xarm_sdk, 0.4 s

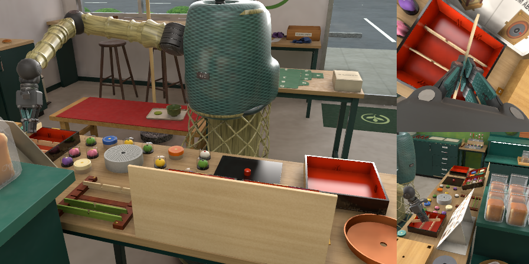R 716 -483 925, 36 20 -91, 49 -87 0, 3. Base. Camera 1427 697 1460, -78 -46 -42, -50 86 -1
arm.set_servo_cartesian([715.5, -483.2, 924.6, 180.0, -24.3, 29.6])
arm.set_gripper_position(24)
base.move(0.0, 0.0, 0.0)

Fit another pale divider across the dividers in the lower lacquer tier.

arm.set_servo_cartesian([715.3, -483.2, 904.8, 180.1, -24.3, 24.4])
arm.set_gripper_position(0)
base.move(0.1, 0.0, 0.0)
